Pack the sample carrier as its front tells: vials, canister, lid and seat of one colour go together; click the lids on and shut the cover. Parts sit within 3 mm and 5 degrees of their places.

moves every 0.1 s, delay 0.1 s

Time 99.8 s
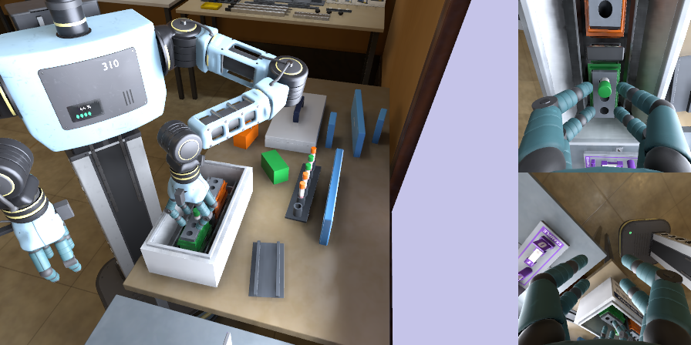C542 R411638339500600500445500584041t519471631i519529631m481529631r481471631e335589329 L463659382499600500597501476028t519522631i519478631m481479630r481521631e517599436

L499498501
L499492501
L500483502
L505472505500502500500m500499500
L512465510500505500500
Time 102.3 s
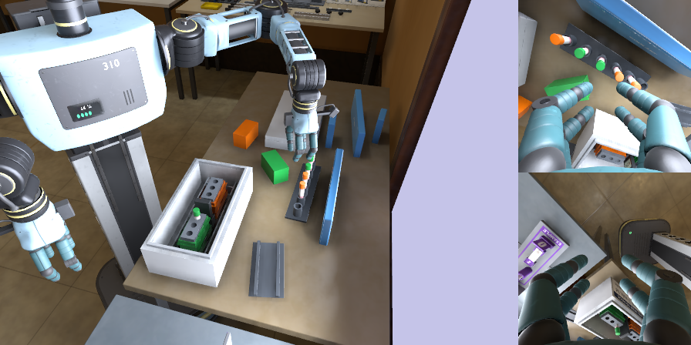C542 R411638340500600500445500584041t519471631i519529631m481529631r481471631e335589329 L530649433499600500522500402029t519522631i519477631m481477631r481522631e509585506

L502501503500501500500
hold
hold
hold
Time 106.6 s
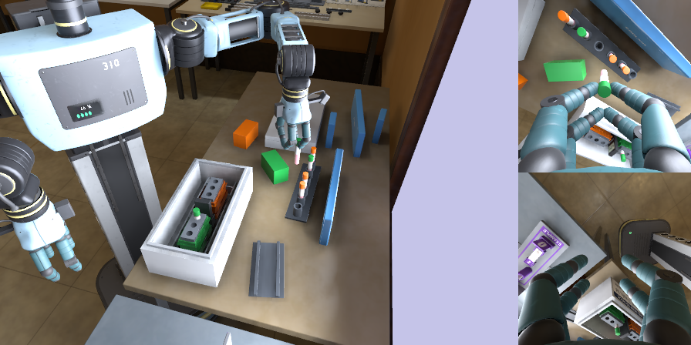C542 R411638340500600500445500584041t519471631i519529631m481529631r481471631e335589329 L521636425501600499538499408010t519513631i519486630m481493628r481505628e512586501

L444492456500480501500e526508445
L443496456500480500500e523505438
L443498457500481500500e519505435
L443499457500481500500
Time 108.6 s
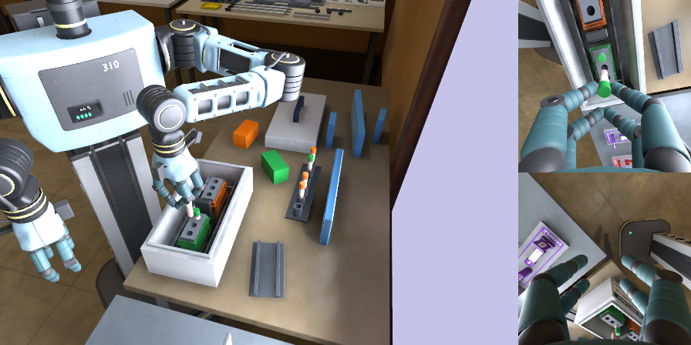C542 R411638339500600500445500584041t519471631i519529631m481529631r481471631e335590329 L460637376501600500588499453010t519513631i519486630m481493628r481505628e514592429

L501523501
L501521501499500500500
L500518502
L500512502
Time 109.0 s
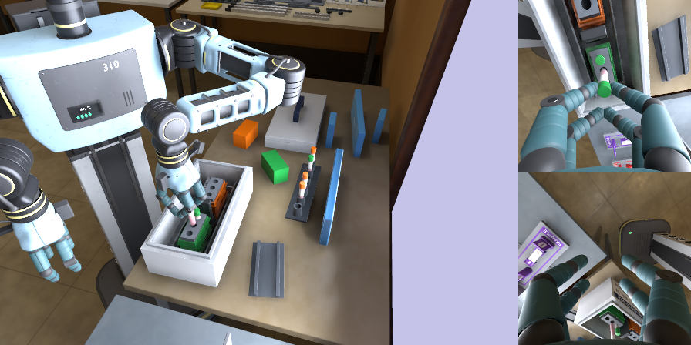C542 R411638339500600500445500584041t519471631i519529631m481529631r481471631e335590329 L461644376501600499588499453010t519513631i519486630m481493628r481505628e515595430

hold
hold
hold
hold
L500507501
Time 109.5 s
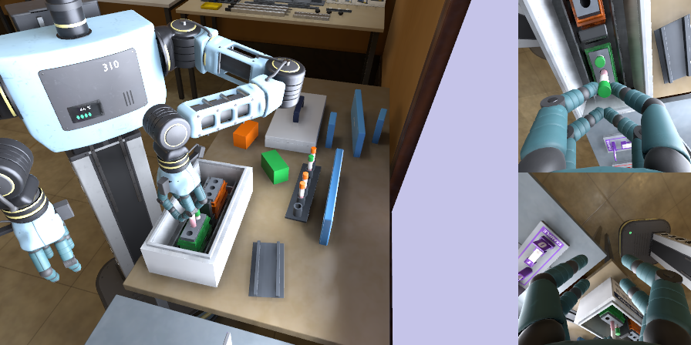C542 R411638339500600500445500584041t519471631i519529631m481529631r481471631e335590329 L461647376501600499588499453010t519513631i519486630m481493628r481505628e515597430

L500516502
L500525501
L500529501
L499525501
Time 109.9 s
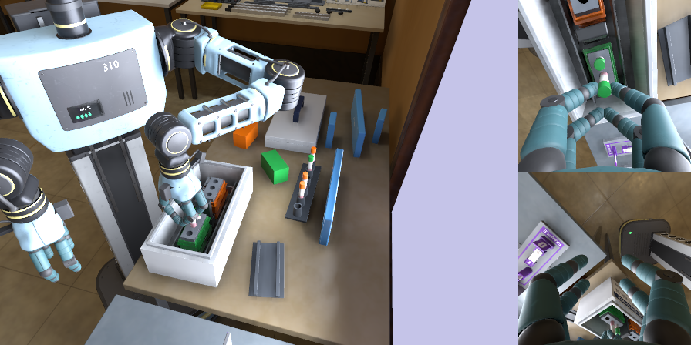C542 R411638339500600500445500584041t519471631i519529631m481529631r481471631e335590329 L461652376501600499588499453010t519513631i519486630m481493628r481505628e515598431

L499518501
L500510502
L500505501
hold
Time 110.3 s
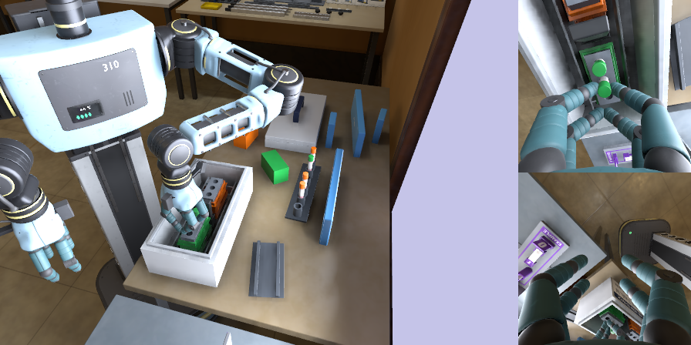C542 R411638339500600500445500584041t519471631i519529631m481529631r481471631e335590329 L460658376501600499588499453010t519513631i519486630m481493628r481505628e514602431

L500500501
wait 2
Lt500495498i500508497m500504498r500496498
Lt501500500i500501500m500501500r500501500
Lt500502500i500498500m500498500r500502500
Lt500504500i500496500m500496500r500504500
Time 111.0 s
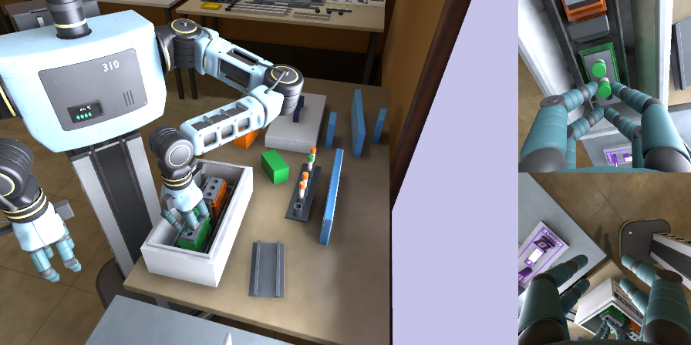C542 R411638339500600500445500584041t519471631i519529631m481529631r481471631e335590329 L461658376501600499588499453012t519513631i519485631m481493628r481506628e514602431

Lt499509500i500491500m500490501r500511501
Li500491500m500489502r500512502
Li500496500m500490502r500511502
Lt500502500m500493502r500508502
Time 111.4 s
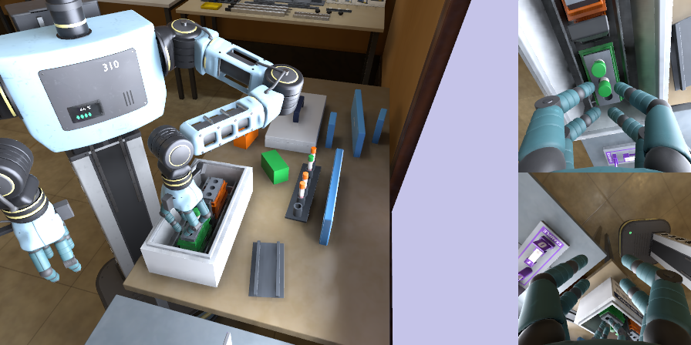C542 R411638339500600500445500584041t519471631i519529631m481529631r481471631e335590329 L461658376501600499588499453026t518521631i519478631m481485629r481514629e514602431

hold
Lm500497501
L500495501
L500488501
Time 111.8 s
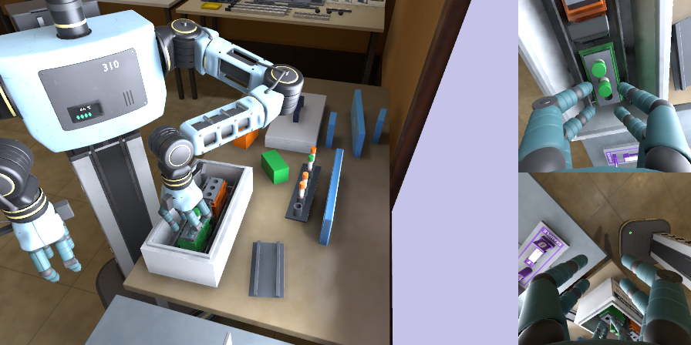C542 R411638339500600500445500584041t519471631i519529631m481529631r481471631e335590329 L461658376501600499588499453029t518523631i519477631m481479631r481521631e514602431

L502478503
L507468507500499500500
L518466517
L533473529500498500500
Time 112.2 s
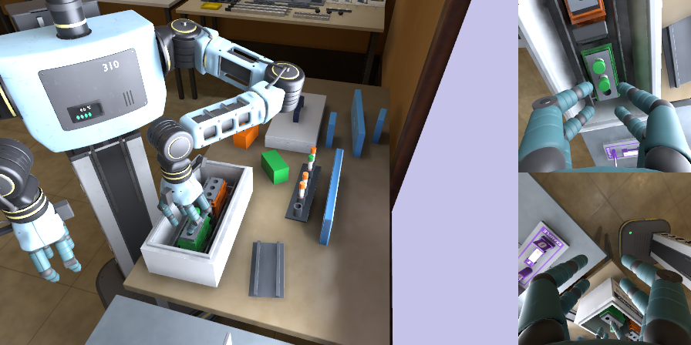C542 R411638339500600500445500584041t519471631i519529631m481529631r481471631e335590329 L461652377501600498588499453029t518523631i519477631m481478631r481522631e515599432

L546483539500497500500
L554492545501496500500e520488568
L556497548501496500500
L557499548501496500500
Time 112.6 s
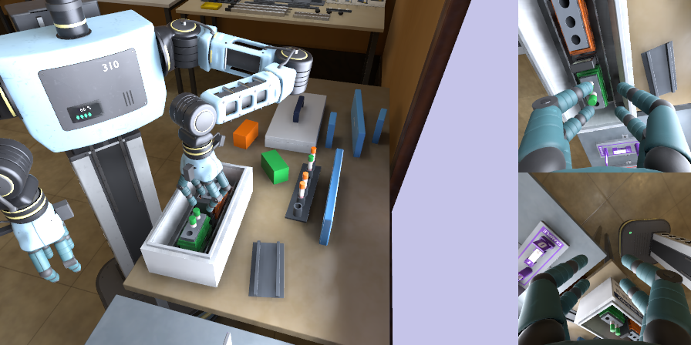C542 R411638339500600500445500584041t519471631i519529631m481529631r481471631e335590329 L474645387500600498590499455029t518523631i519477631m481478631r481522631e521595447

L557500548501496500500
L557500548501495500500
L557500549501495500500
L557500549501495500500
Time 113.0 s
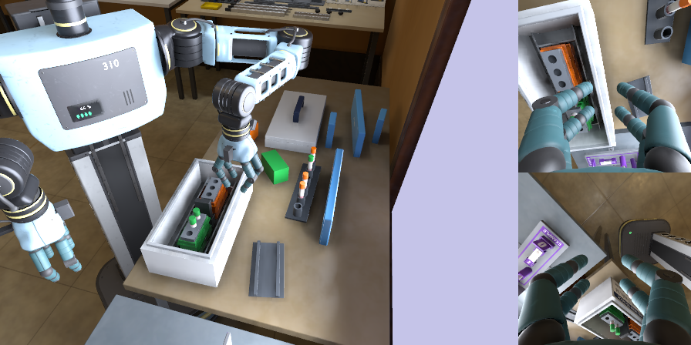C542 R411638339500600500445500584041t519471631i519529631m481529631r481471631e335589329 L492645401500600498591499460029t518523631i519477631m481478631r481522631e523592472

L557500549501496499500
L556501549501496499500
L556502548501496499500
L557502548501496499500
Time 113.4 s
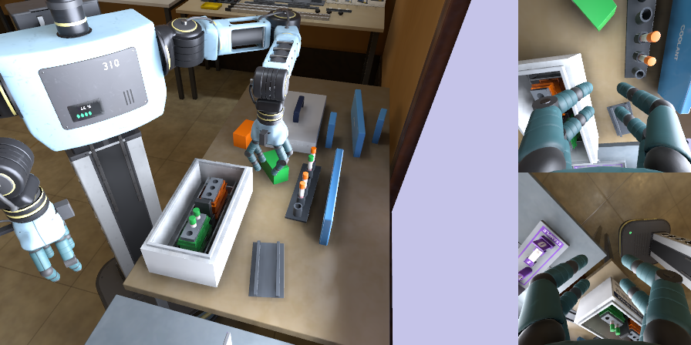C542 R411638340500600500445500584041t519471631i519529631m481529631r481471631e335589329 L510645417500600499593500464029t518523631i519477631m481478631r481522631e517588494

L556503548501496500500
L556505547501496500500
L549507542
L538509533501498499500e490498513
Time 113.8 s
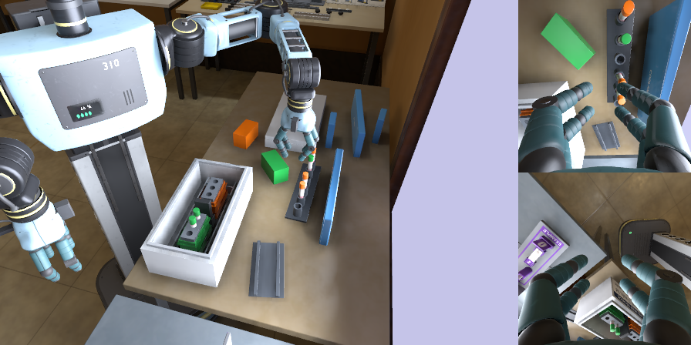C542 R411638340500600500445500584041t519471631i519529631m481529631r481471631e335589329 L528646431499600499595501468029t518523631i519477631m481478631r481522631e509585506

L525509522e494501508
hold
hold
L501500502
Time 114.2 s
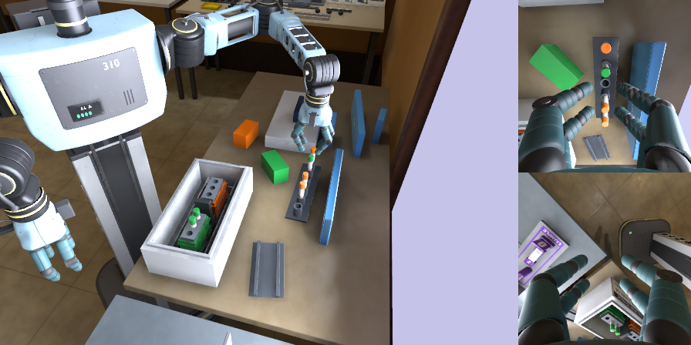C542 R411638340500600500445500584041t519471631i519529631m481529631r481471631e335589329 L539649440499600500595500470029t518523631i519477631m481478631r481522631e506584509

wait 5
L498499500
hold
L498499500
hold
hold
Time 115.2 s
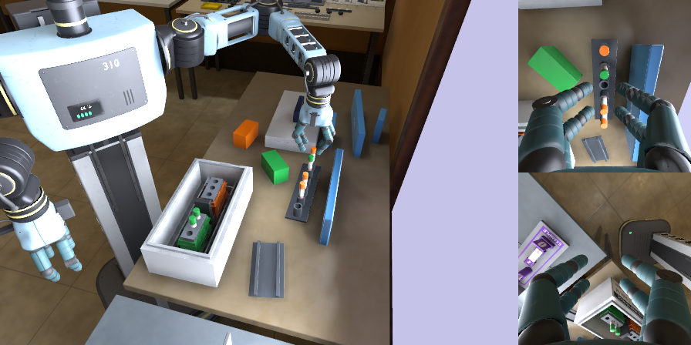C542 R411638340500600500445500584041t519471631i519529631m481529631r481471631e335589329 L539649440500600500595500470029t518523631i519477631m481478631r481522631e506585509

L499504500
L499509500
L499519500
L499527500
L499531500
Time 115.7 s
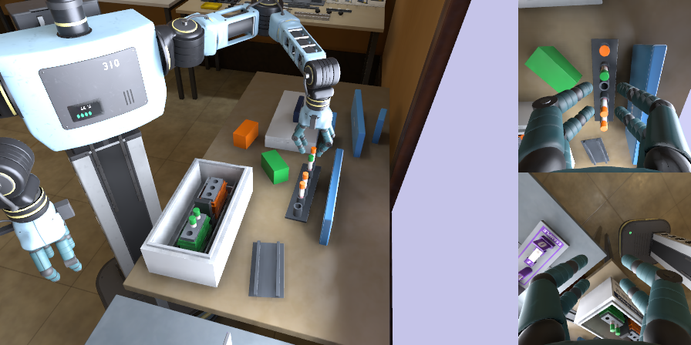C542 R411638340500600500445500584041t519471631i519529631m481529631r481471631e335589329 L539652440500600500595500470029t518523631i519477631m481478631r481522631e507585509

L498531501
L499525501
L498518501
L499510500
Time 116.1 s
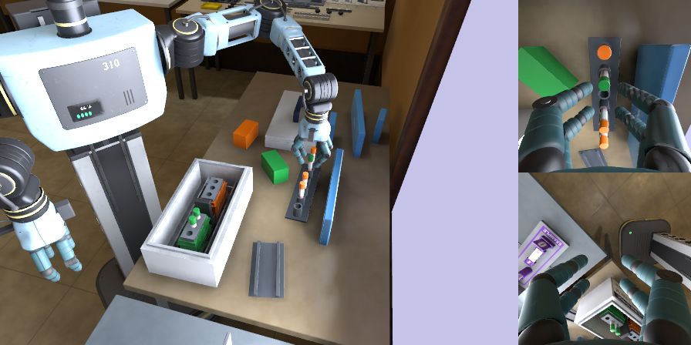C542 R411638340500600500445500584041t519471631i519529631m481529631r481471631e335589329 L539662440500600500595501470029t518523631i519477631m481478631r481522631e508585507

hold
hold
hold
hold
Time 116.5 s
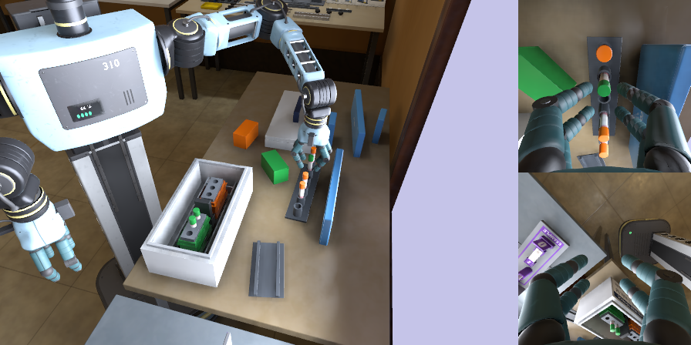C542 R411638340500600500445500584041t519471631i519529631m481529631r481471631e335589329 L539665440500600500595500470029t518523631i519477631m481478631r481522631e509586506

Lt500489500i500511500m500510500r500490500
Lt500497499i500504499m500505499r500495499
Lt500496500i500503500m500504500r500496500
Lt500495500i500505500m500505500r500495500
Lt500496500i500504500
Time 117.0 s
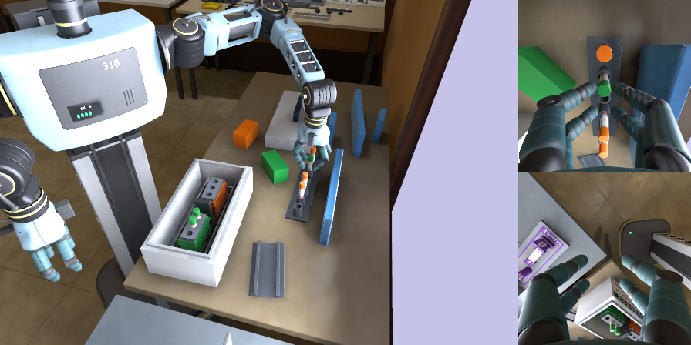C542 R411638340500600500445500584041t519471631i519529631m481529631r481471631e335589329 L539665440500600500595500470019t518518631i519483631m481483631r481516631e509586506

Lt500495500i500504500
Lt500498499i500502499m500502499r500498499
Lt500495498i500508497m500506497r500494497
Lt500493496i500512495m500510495r500490495
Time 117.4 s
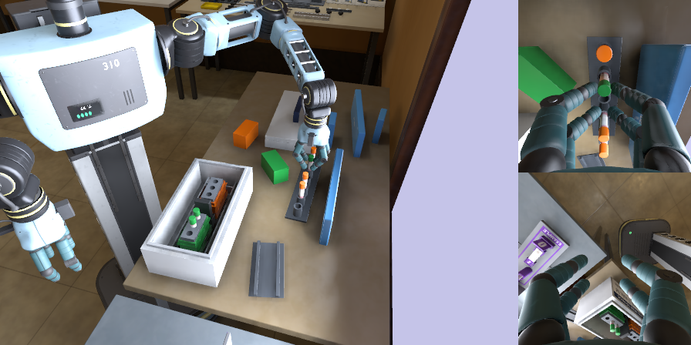C542 R411638340500600500445500584041t519471631i519529631m481529631r481471631e335589329 L539665440500600500595500470013t518514631i519485631m481488631r481512631e509586506

Lt500493497
L499496501t500493497i500512495m500507497r500493497
L499488501
L499479501i500513495
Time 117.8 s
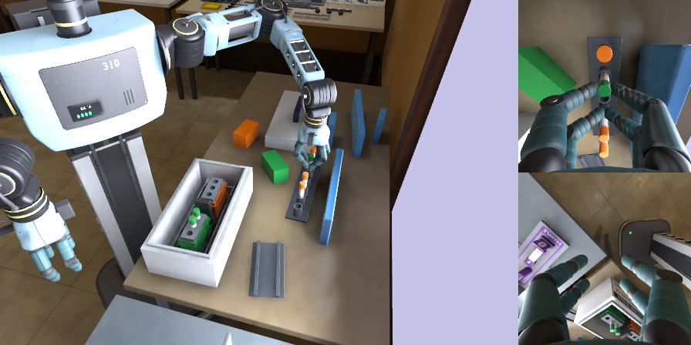C542 R411638340500600500445500584041t519471631i519529631m481529631r481471631e335589329 L539664440500600500595500470011t518513630i519486630m481494628r481506628e509586506

L499472500t500492498r500494498
L497463498m500506498
L494453496500499500500i500513495
L486447489t500491496i500515494m500508496r500493496
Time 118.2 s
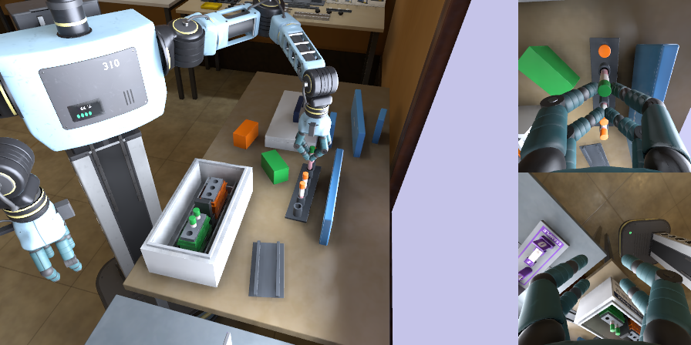C542 R411638340500600500445500584041t519471631i519529631m481529631r481471631e335589329 L539655440500600500595500470010t518513631i519486630m481494628r481506628e507585508

L476446480500499500500t500490496i500516494r500492496
L466452471m500508496
L457461463500499500500
L451473458i500516493
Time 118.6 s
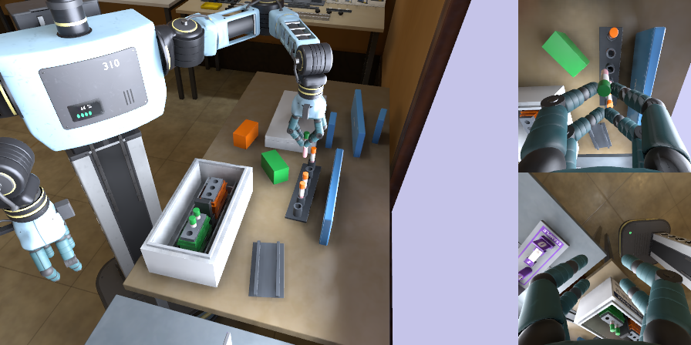C542 R411638340500600500445500584041t519471631i519529631m481529631r481471631e335589329 L531639433501600500596499471010t518512631i519486631m481494628r481506628e508584507

L448482455500499500500
L446489454
Re500500499 L445494453500499501500e526507449
L444498453e525505443
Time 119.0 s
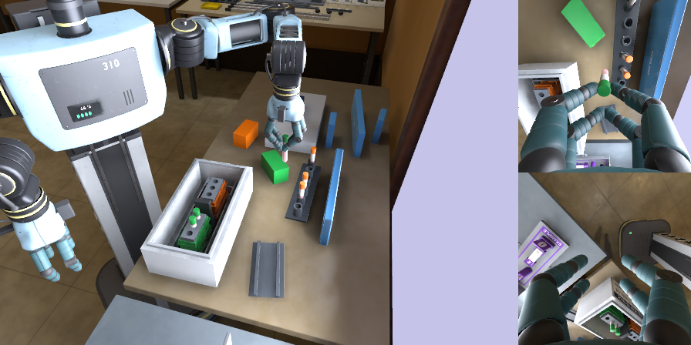C542 R411638339500600500445500584041t519471631i519529631m481529631r481471631e336589329 L515633419501600500596499472010t518512631i519486631m481494628r481506628e515586497

L444499453500499500500
L445500452499499500500
L445500452499499500500
L444500452499498501500
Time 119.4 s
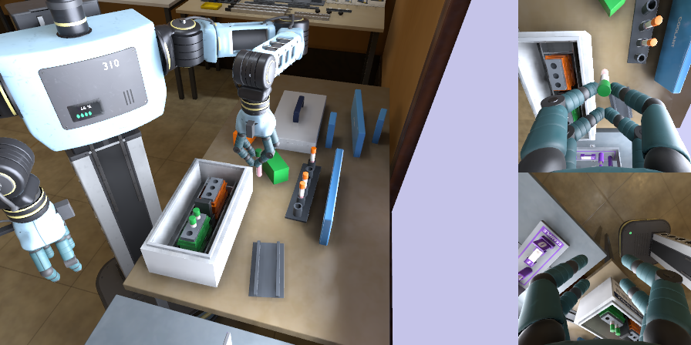C542 R411638339500600500445500584041t519471631i519529631m481529631r481471631e335589329 L498633404501600500596499473010t518512631i519486631m481494628r481506628e522588478

L444501452
L444501453
L444502452499499500500
L444503453e479500427
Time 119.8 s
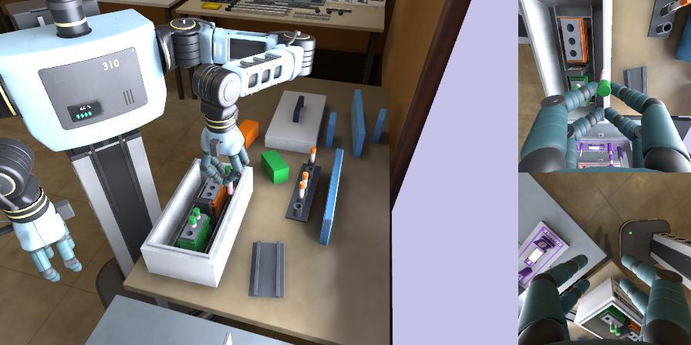C542 R411638339500600500445500584041t519471631i519529631m481529631r481471631e335589329 L481633388501600500597499475010t518512631i519486631m481494628r481506628e523590454

L445505453499499500500e474498431
L451507459
L462509468
L475508480
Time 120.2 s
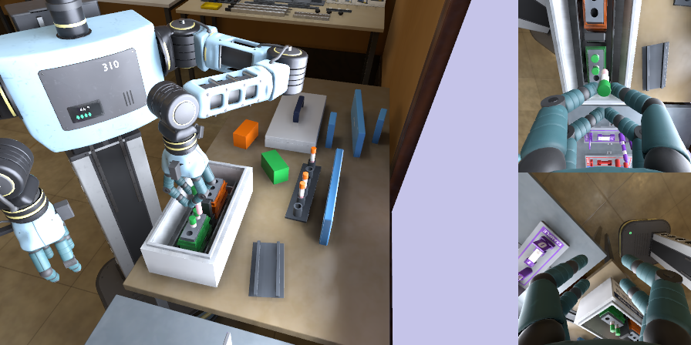C542 R411638339500600500445500584041t519471631i519529631m481529631r481471631e335590329 L465634374501600501597499476010t518512631i519486631m481494628r481506628e516590431

L487506490
hold
hold
hold
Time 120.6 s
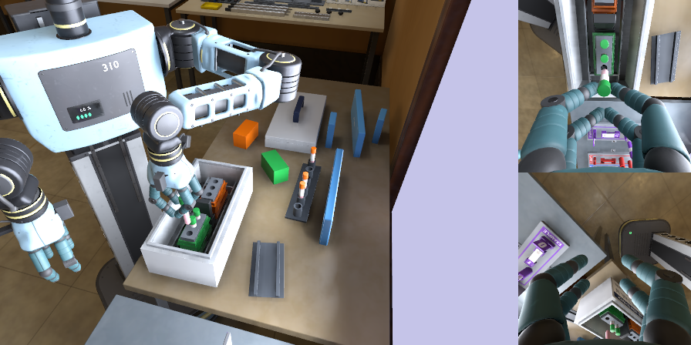C542 R411638339500600500445500584041t519471631i519529631m481529631r481471631e335590329 L460636370501600500597499476010t518512631i519486631m481494628r481506628e512590425

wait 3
L501500502
hold
hold
L500499502
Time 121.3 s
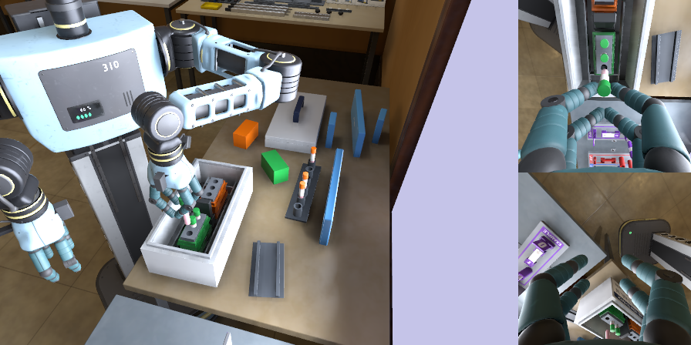C542 R411638339500600500445500584041t519471631i519529631m481529631r481471631e335590329 L460636370501600500597499476010t518512631i519486631m481494628r481506628e512590425

hold
hold
L500507501500500501500
L500514501500500502500
L500520501
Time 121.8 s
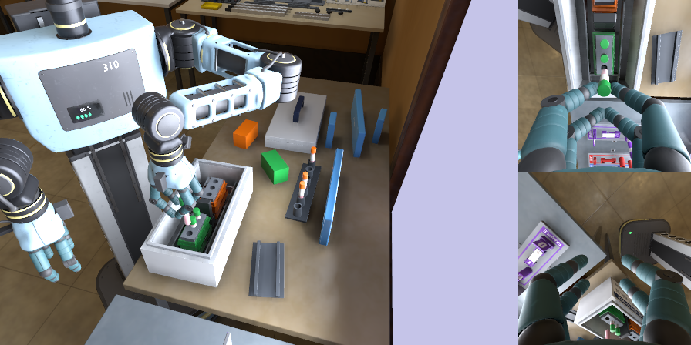C542 R411638339500600500445500584041t519471631i519529631m481529631r481471631e335590329 L460637370500600500597500476010t518512631i519486631m481494628r481506628e512591425

L500522501500500502500
L500521501
L500518501
L500512501500500500500
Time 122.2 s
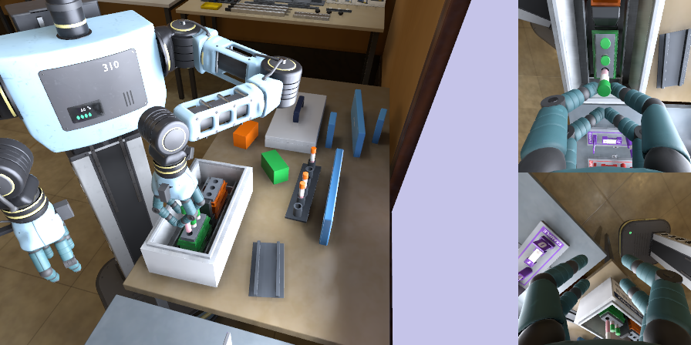C542 R411638339500600500445500584041t519471631i519529631m481529631r481471631e335590329 L460644370498600500597502476010t518512631i519486631m481494628r481506628e512594426

hold
hold
hold
hold
L500508501
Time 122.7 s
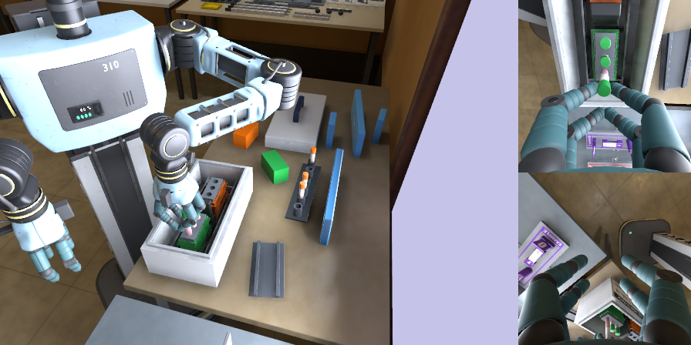C542 R411638339500600500445500584041t519471631i519529631m481529631r481471631e335590329 L460647370498600500597502476010t518512631i519486631m481494628r481506628e512595426

L500517501
L500526501
L500529501
L500526501
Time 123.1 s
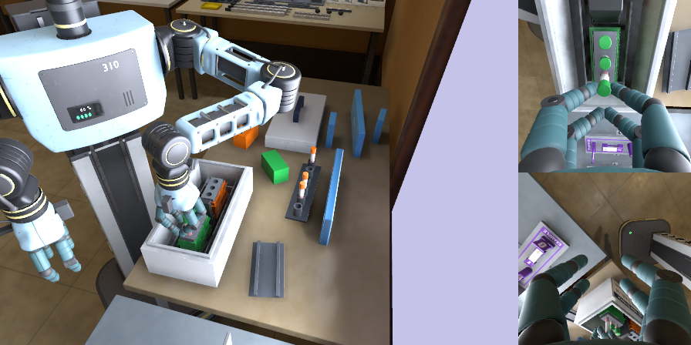C542 R411638339500600500445500584041t519471631i519529631m481529631r481471631e335590329 L460652370498600500597502476010t518512631i519486631m481494628r481506628e512597426

L499519501500500500500
hold
hold
L500501501
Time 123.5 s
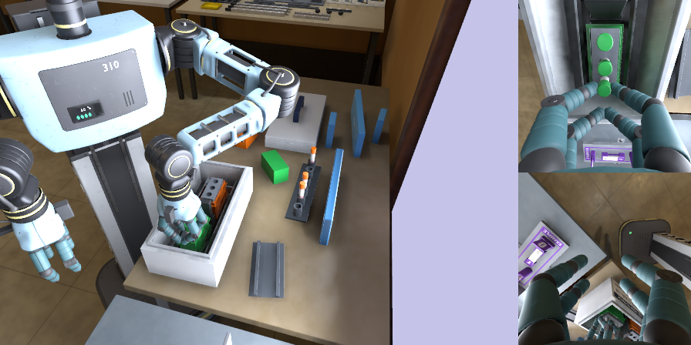C542 R411638339500600500445500584041t519471631i519529631m481529631r481471631e335590329 L460658370499600501597502476010t518512631i519486631m481494628r481506628e512600426

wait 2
Lt500496498i500509496m500504498r500496498
Lt500499500i500499500m500499500r500499500
Lt500502500i500498500m500498500r500502500
Lt500504500i500496500m500496500r500504500
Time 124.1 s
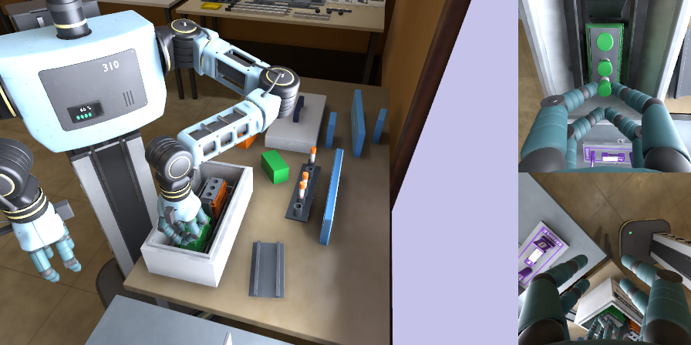C542 R411638339500600500445500584041t519471631i519529631m481529631r481471631e335590329 L460658370499600501597502476011t518513631i519486631m481493628r481506628e512601426

Lt500509500i500492500m500490501r500511501
Lt500509500i500492500m500489502r500512502
Lt500505500i500496500m500489502r500511502
Lr500507502
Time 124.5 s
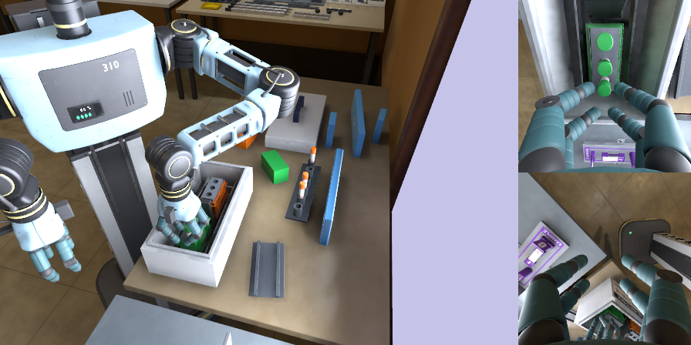C542 R411638339500600500445500584041t519471631i519529631m481529631r481471631e335590329 L460658370499600501597502476026t518521631i519479631m481485629r481514629e512601426

Lm500495501r500505501
hold
L500495502
L500488502
